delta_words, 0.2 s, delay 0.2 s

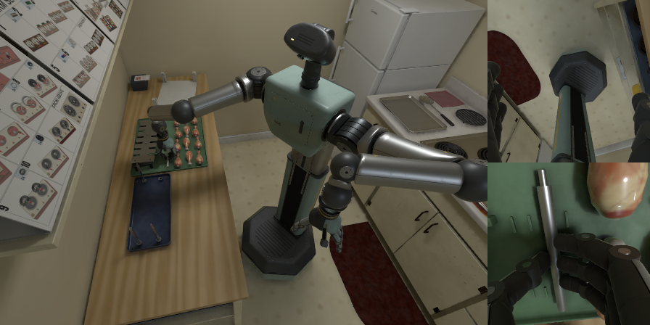R -417 1082 1034, 4 100 1, 98 -4 18, 5, tips 0 -27 145, 23 -4 138, 0 -4 138, -23 -4 138. L 251 775 388, 0 100 0, -94 0 33, 126, tips 0 76 145, 23 -74 147, 0 -74 147, -23 -74 147. Base. Camera 1106, 1 74 68, 100 -1 0

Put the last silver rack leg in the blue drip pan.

R left 3 down 3 near 1 tipright 2 open 7t500504499i500512507m500512507r500512508 L left 1 tipaway 0 B500500500
